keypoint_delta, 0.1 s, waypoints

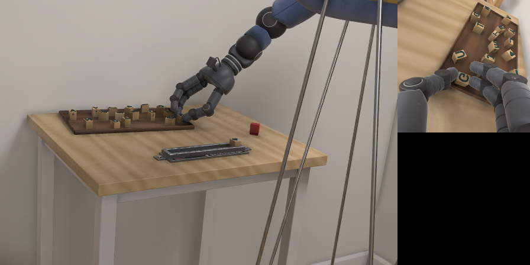R -4 436 1609, -65 67 -36, -65 -25 72, 19, tips 0 -21 177, 15 20 178, -15 20 179. Base. Camera 1273, 3 29 96, 100 -9 0

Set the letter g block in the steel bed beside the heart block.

R500500501497498501503501495t500500500i500496500m500499499 B500500500
